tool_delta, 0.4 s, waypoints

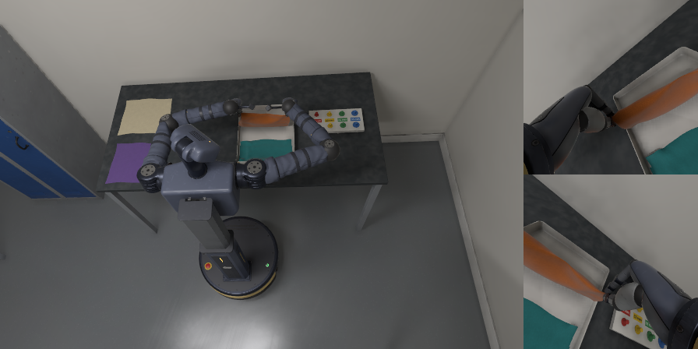R -11 1565 1175, 0 100 2, 2 -2 100, 0, tips 15 38 125, 17 52 126, 7 45 62, -10 43 56, -22 42 51. L -264 1561 1188, 0 100 1, -2 1 -100, 0, tips 10 -41 125, 17 -52 126, 6 -45 63, -10 -43 56, -22 -42 51. Base. Camera 1734, -8 88 46, 100 9 0

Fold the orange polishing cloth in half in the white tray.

R499496449496500500500t502524491i503477490m500500500r500500500l500500500 L499508444505499500500t507475491i505524490m500500500r500500499l500500500 B500500500
